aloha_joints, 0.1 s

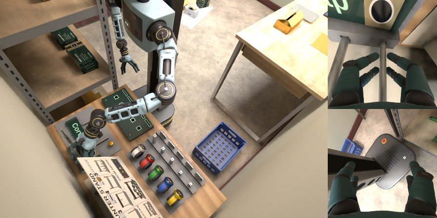R joints -22 53 -64 90 125 -7 4, 63 -168 591, 6 61 -79, 63 -64 -45, 112, tips 19 -66 131, 19 66 131, -19 66 131, -19 -66 131. L joints 61 59 -69 79 45 -48 -42, 664 437 939, 67 20 -71, -28 96 0, 15, tips 19 17 129, 19 -15 129, -19 -15 129, -19 14 129. Torso joints 722. Base. Camera 589 856 1880, -36 -39 -85, -82 57 9
[1.071, 1.032, -1.210, 1.370, 0.785, -0.842, -0.730, 0.14, 0.019, 0.017, 0.129, 0.019, -0.015, 0.129, -0.019, -0.015, 0.129, -0.019, 0.014, 0.129, -0.380, 0.933, -1.115, 1.566, 2.177, -0.123, 0.070, 1.00, 0.019, -0.066, 0.131, 0.019, 0.066, 0.131, -0.019, 0.066, 0.131, -0.019, -0.066, 0.131, 0.722, 0.000, 0.000, 0.000]

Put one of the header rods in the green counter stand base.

[1.069, 1.017, -1.211, 1.344, 0.782, -0.828, -0.735, 0.21, 0.019, 0.021, 0.131, 0.019, -0.021, 0.131, -0.019, -0.021, 0.131, -0.019, 0.021, 0.132, -0.380, 0.933, -1.116, 1.567, 2.176, -0.121, 0.070, 1.00, 0.019, -0.066, 0.131, 0.019, 0.066, 0.131, -0.019, 0.066, 0.131, -0.019, -0.066, 0.131, 0.722, 0.000, 0.000, 0.000]
